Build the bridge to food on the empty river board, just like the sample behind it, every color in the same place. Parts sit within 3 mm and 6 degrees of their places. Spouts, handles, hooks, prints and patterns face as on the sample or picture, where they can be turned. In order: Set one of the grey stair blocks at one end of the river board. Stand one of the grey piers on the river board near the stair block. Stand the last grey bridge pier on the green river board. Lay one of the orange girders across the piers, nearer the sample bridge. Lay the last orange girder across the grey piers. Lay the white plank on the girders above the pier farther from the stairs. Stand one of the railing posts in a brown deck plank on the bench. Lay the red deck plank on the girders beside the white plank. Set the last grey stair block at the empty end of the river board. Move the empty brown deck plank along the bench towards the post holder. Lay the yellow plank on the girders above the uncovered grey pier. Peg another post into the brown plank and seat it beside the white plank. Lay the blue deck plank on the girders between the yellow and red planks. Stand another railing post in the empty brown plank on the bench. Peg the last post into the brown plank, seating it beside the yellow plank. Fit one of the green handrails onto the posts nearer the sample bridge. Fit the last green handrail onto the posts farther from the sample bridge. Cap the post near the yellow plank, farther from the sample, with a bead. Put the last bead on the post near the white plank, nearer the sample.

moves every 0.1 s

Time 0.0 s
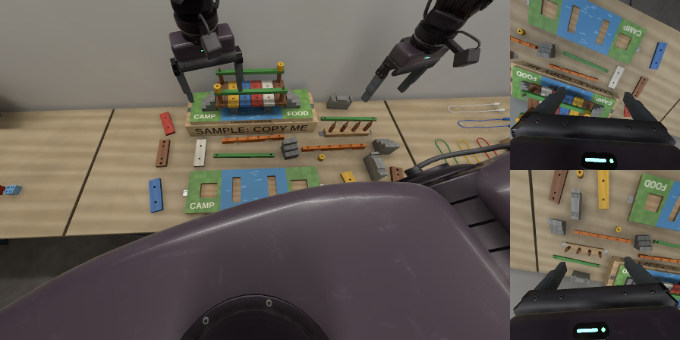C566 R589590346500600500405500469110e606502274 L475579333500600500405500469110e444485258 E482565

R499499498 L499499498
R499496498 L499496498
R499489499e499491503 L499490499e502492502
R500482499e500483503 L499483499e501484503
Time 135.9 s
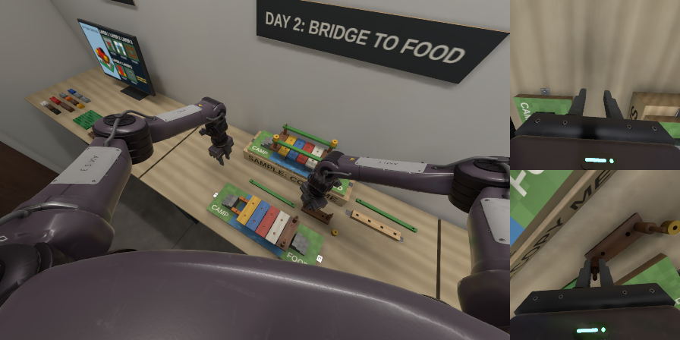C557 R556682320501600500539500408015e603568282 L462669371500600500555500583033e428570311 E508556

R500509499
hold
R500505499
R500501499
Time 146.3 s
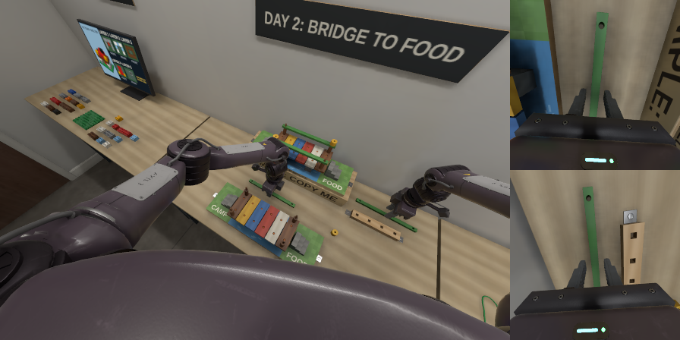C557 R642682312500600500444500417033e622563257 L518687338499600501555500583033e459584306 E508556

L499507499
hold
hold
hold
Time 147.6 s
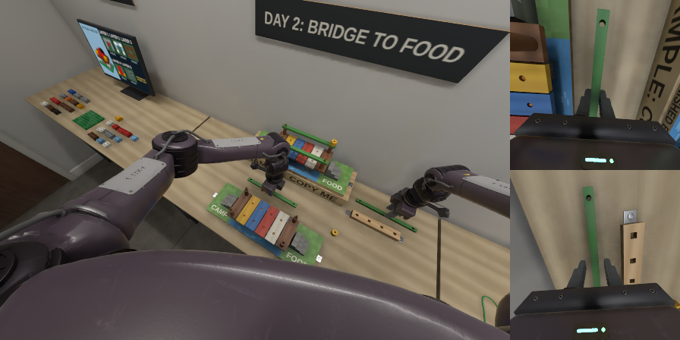C557 R642682312500600500444500417033e622563257 L516674331500600501554499584015e452580309 E508556

L494454468500499500500e484470512
R499499499 L494453466e490458513
L493455467499498501500e496451511
L493463471e500455507
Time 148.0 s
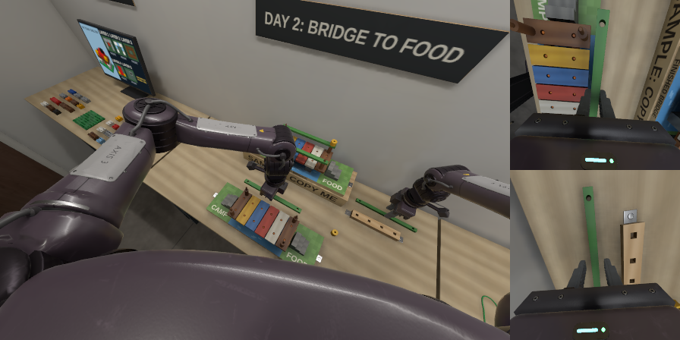C557 R642682312500600500444500417033e622563258 L515656319500600501553499585015e445563315 E508556

L494473477e499466503
L496486485e503478501
L497498492e504490500
L498501496e503498500
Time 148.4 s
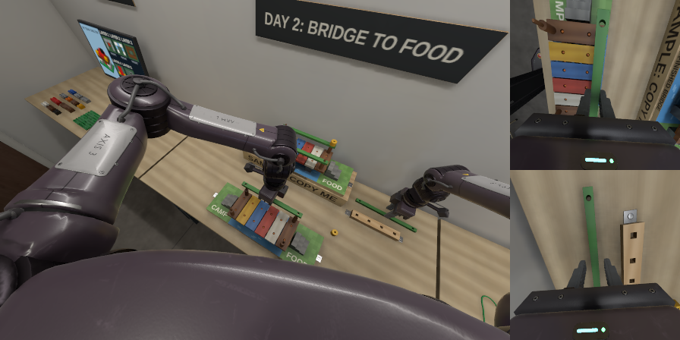C557 R642682312500600500444500417033e622563258 L513650312499600501552500585015e445553316 E508556

Le502500500
hold
hold
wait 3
L498499500
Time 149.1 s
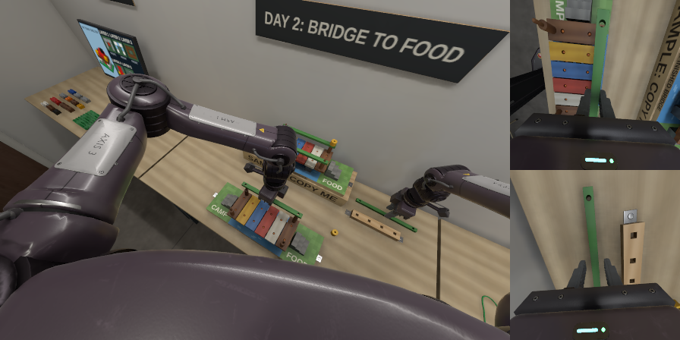C557 R642682312500600500444500417033e622563258 L513650312499600500552500585015e445552315 E508556

hold
hold
hold
L499501499
L499503499
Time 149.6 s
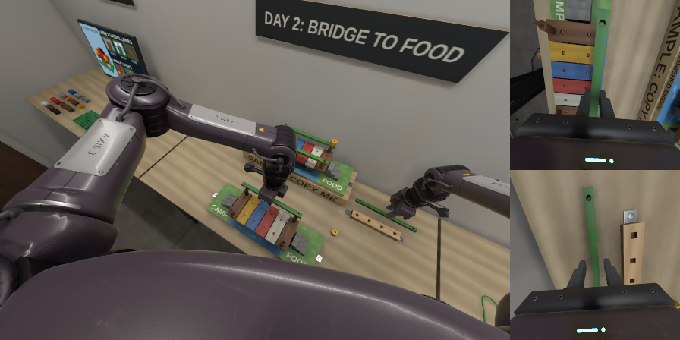C557 R642682312500600500444500417033e622563258 L513650312499600500552500585015e445553315 E508556

L499505498
L499505498
L499505499
L499504499
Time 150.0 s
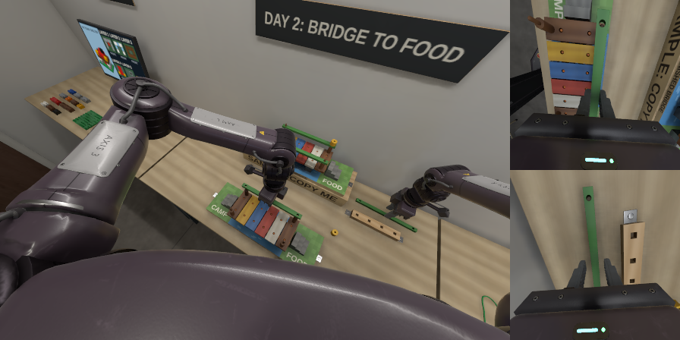C557 R642682312500600500444500417033e622563257 L513652312499600500552500585015e446554315 E508556

L499504499
L499504499
L499505499
L499505499
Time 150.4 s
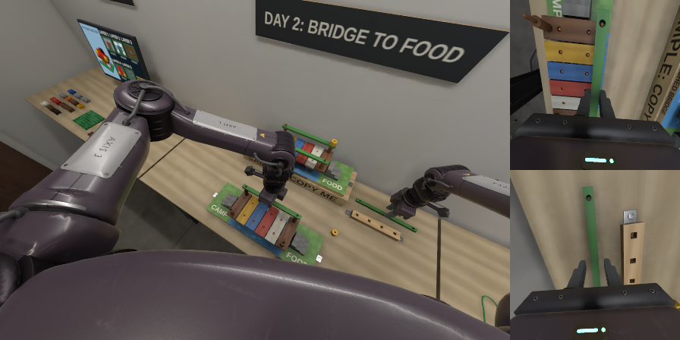C557 R642682312500600500444500417033e622563258 L513655312499600500552500585015e446555315 E508556

L499504499
L499504499
L498504499
L498504499
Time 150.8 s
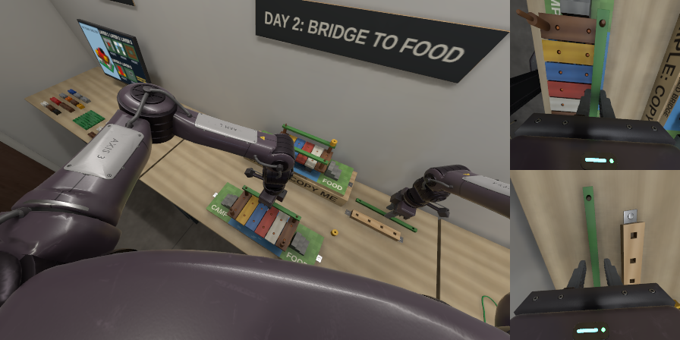C557 R642682312500600500444500417033e622563257 L513657312499600500552500585015e446557315 E508556

L499504500
L499502499
hold
hold
hold
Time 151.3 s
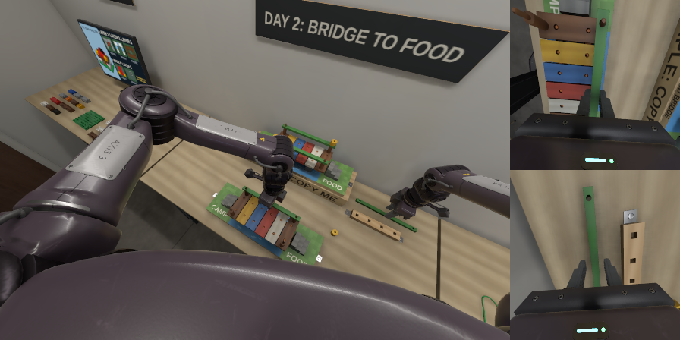C557 R642682312500600500444500417033e622563257 L513658312499600500552500585015e447557315 E508556

R499505499 L499500499500500500513
R499511499
R499512499
R499510499500500499467
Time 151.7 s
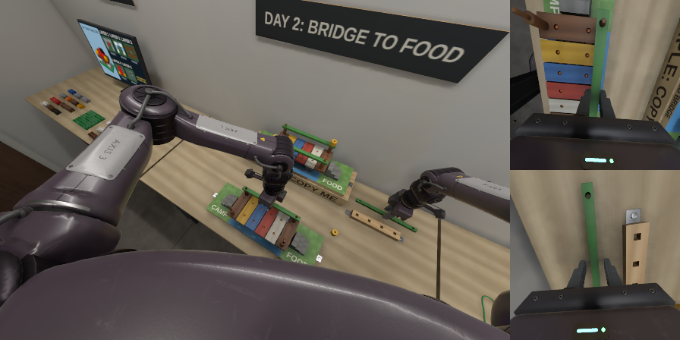C557 R642685312499600500444500417033e621566259 L513658312499600500552500585015e447557315 E508556

R499505498
R498500499
hold
hold
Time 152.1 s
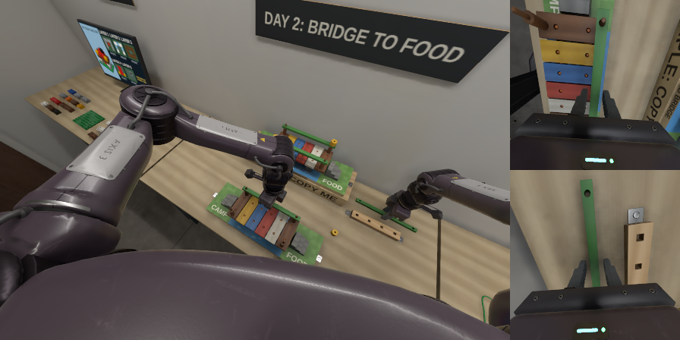C557 R642688312500600500444500417032e620567260 L513658312499600500552500585028e447558315 E508556

hold
hold
hold
R499497499 L499498499
R497490499 L499491499
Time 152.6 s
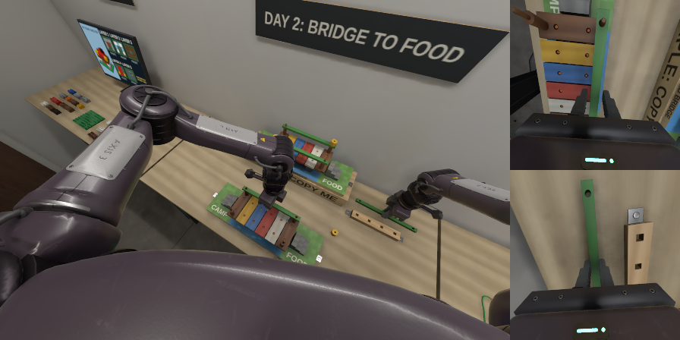C557 R642687312500600500444500417015e620566260 L513658312499600500552500585028e447557315 E508556

R493480498 L499483501500500500513
R484468496 L503479508
R475459495 L507479518500501500500
R467454494 L513479531500503500500
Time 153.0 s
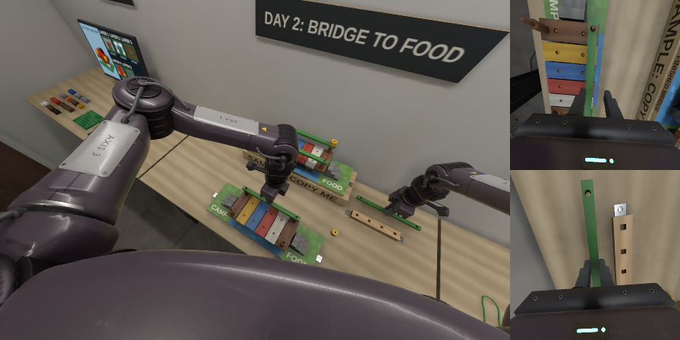C557 R636675311501600500444501417015e625559252 L515650317499600500553500585040e447553315 E508556

R463453494 L519478543500504500500e528474496
R461453494e505484483 L522478550500504500500e535474494
R460454493500499501500 L523478552501503499500e537487492
R453462492 L520481547500503499500
